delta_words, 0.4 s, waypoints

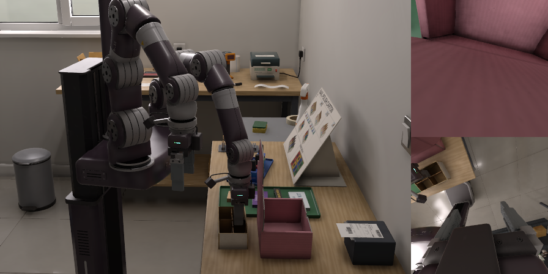R -57 531 1171, 0 100 0, -21 0 -98, 94. L 95 771 1384, 0 100 0, -1 0 -100, 1. Base. Camera 821, 0 34 94, 100 1 0

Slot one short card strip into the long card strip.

R right 0 tipaway 0 L down 4 tipaway 0 close 1 B500500500
